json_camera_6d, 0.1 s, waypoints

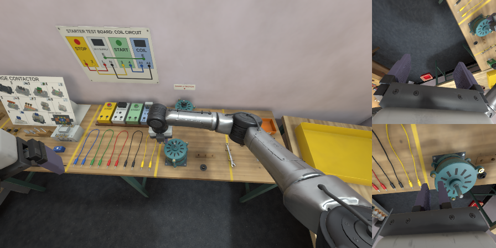R -107 72 696, 0 58 81, 100 -1 1, 19. L -288 100 260, 0 59 81, 80 -49 35, 94. Base. Camera 762, 0 -59 -81
{"right": {"position": [-0.107, 0.072, 0.696], "rotation": [-0.016, -0.813, 0.582, 1.000, -0.014, 0.007], "gripper": 0.019}, "left": {"position": [-0.288, 0.100, 0.260], "rotation": [-0.602, -0.647, 0.468, 0.799, -0.488, 0.352], "gripper": 0.094}, "base": [0.000, 0.000, 0.000]}

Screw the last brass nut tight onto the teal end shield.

{"right": {"position": [-0.091, 0.094, 0.670], "rotation": [-0.298, -0.774, 0.559, 0.954, -0.242, 0.174], "gripper": 0.019}, "left": {"position": [-0.287, 0.101, 0.260], "rotation": [-0.602, -0.647, 0.468, 0.799, -0.488, 0.352], "gripper": 0.094}, "base": [0.000, 0.000, 0.001]}
